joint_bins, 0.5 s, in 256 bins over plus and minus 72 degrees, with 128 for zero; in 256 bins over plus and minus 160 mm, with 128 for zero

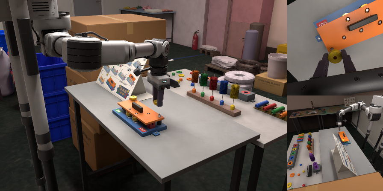R joints 98 95 -95 124 -89 82 -144, 561 -238 118, 0 1 -100, 18 98 1, 32. Torso joints 679. Base. Camera -27 -1035 550, 50 78 -38, 84 -55 0

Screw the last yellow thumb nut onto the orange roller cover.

128 126 124 126 125 126 123 0 128 128 128 128
